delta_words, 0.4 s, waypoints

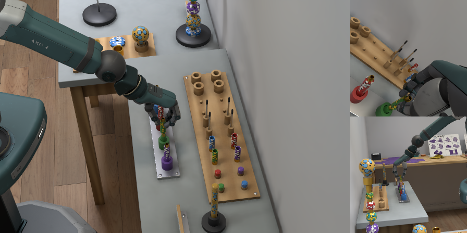R -61 1109 1026, 0 100 0, 100 0 1, 7, tips 15 36 124, 24 57 125, 6 58 125. Base. Camera 1210, -2 73 68, 100 2 0

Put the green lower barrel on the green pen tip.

R down 4 tipaway 0 close 7t501510497i500495498m501495498 B499500500
